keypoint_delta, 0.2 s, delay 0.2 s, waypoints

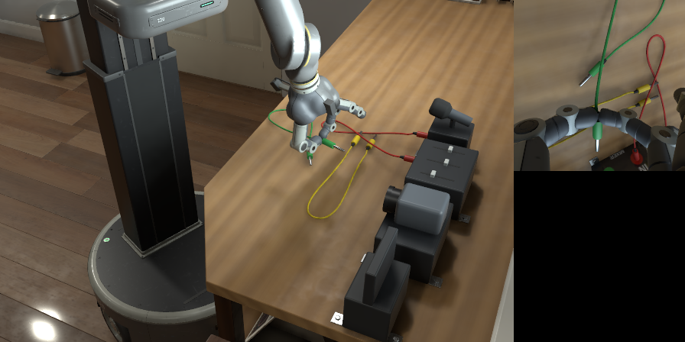R 115 778 1108, 22 95 22, 68 -31 66, 0, tips 0 -15 157, 30 108 169, 0 9 160, -30 108 170. Base. Camera 856, -2 61 79, 100 4 0

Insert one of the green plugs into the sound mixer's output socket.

R554534439502490536488490534t500502499i500504498m500496498r500502498 B501500500
